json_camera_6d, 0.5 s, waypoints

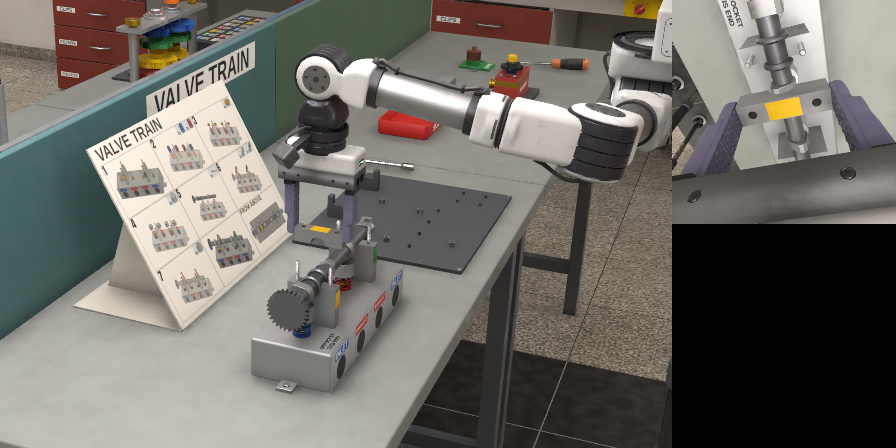R -22 5 1559, -3 91 40, -93 -17 32, 72. Base. Camera 1671, 3 -92 -39
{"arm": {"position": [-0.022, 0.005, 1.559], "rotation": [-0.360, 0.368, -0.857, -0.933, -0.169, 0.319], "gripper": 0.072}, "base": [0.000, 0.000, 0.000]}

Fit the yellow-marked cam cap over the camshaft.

{"arm": {"position": [-0.029, 0.025, 1.540], "rotation": [-0.359, 0.362, -0.860, -0.933, -0.170, 0.318], "gripper": 0.062}, "base": [0.000, 0.000, 0.000]}
